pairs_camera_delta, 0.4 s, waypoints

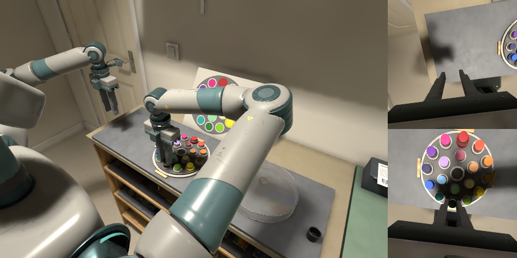R -109 119 830, 1 80 60, 81 35 -47, 25. L -371 -86 974, 1 79 61, 81 35 -47, 44. Base. Camera 664, -1 -80 -61

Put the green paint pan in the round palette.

R: position x=+1 y=+3 z=+0 rotation rx=+0.0 ry=+0.0 rz=+0.0 grip=-25 | L: position x=+0 y=+0 z=+0 | base forward=+0 left=+0 turn_left=+0.0
